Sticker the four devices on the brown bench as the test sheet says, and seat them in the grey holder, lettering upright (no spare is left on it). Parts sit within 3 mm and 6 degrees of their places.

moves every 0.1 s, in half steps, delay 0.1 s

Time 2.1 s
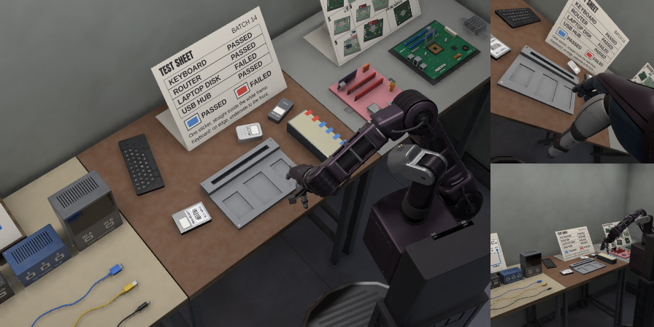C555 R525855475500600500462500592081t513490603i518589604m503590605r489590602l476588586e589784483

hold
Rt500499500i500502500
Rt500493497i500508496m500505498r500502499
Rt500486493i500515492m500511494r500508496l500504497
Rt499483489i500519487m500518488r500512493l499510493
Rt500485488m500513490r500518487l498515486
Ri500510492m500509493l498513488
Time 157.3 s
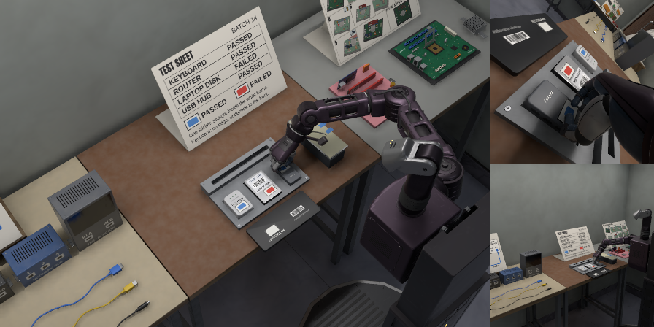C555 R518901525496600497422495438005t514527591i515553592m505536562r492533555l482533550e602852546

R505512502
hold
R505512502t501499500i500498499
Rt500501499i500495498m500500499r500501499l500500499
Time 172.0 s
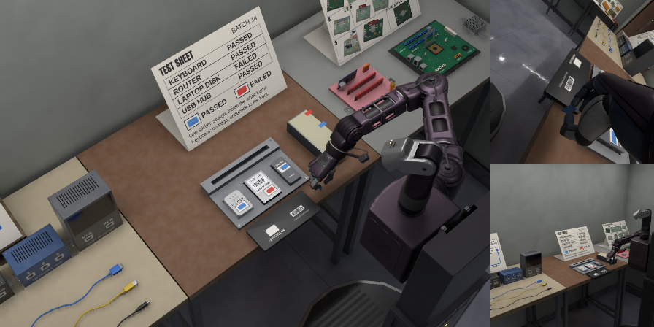C555 R546896502498600496420496440005t514527591i515552591m506536562r492534556l482533550e622843549

R473524474
R469514473500500500500
R467506474
R466502472i499500501
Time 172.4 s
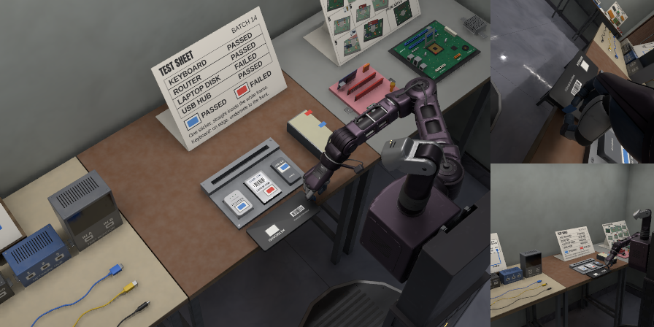C555 R540901497496600497422495438005t514527591i515552591m506536562r492534556l482533550e614847548

R468500471
R466500472
R466502472
R466502472
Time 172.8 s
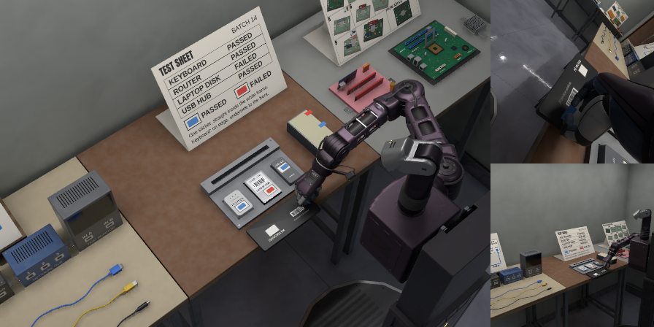C555 R534901493496600497422495438005t514527591i515553592m506536562r492534556l482533550e605848547

R468502471i500500499
R468500471
R468500471
R466500472e457500488
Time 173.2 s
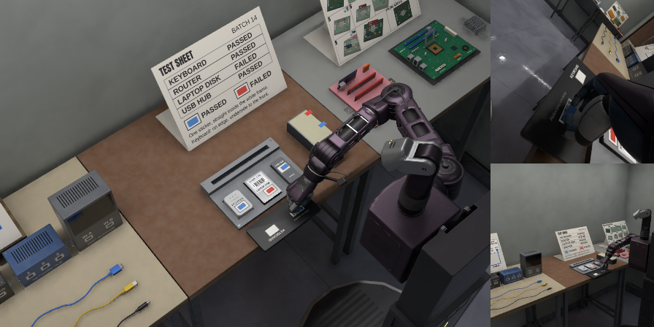C555 R528901488497600497422495438005t514527591i515553591m506536562r492534556l482533550e597849546

R466502472
R466502472
R466502472
R466500472i500499500
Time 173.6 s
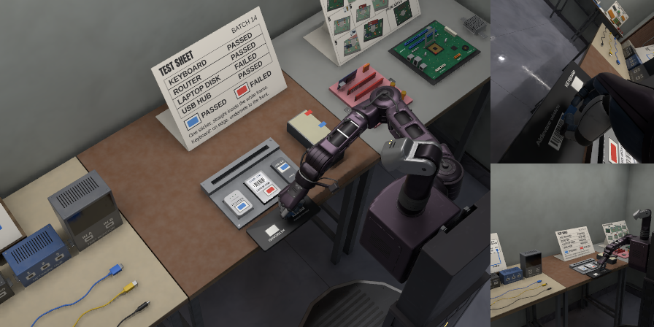C555 R522902483497600497422495438005t514527591i515553591m506536562r492534556l482533550e589850543

R467500469
R467500469
R468502471
R469502473
